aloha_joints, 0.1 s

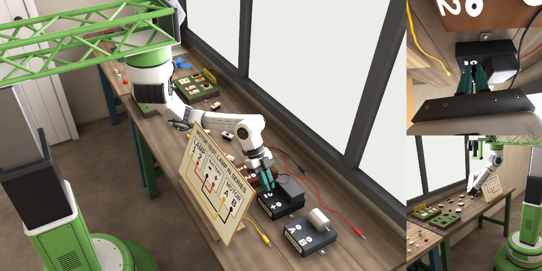R joints -58 39 100 119 -54 -74 22, 639 -244 79, 9 -57 -82, 99 17 -1, 12. Torso joints 474. Base. Camera 57 -937 1060, 33 70 -64, 89 -45 -3
[-1.009, 0.686, 1.744, 2.077, -0.940, -1.284, 0.385, 0.13, 0.474, 0.000, 0.000, 0.000]

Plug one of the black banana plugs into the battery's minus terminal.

[-1.008, 0.685, 1.748, 2.071, -0.937, -1.282, 0.386, 0.00, 0.474, 0.000, 0.000, 0.000]
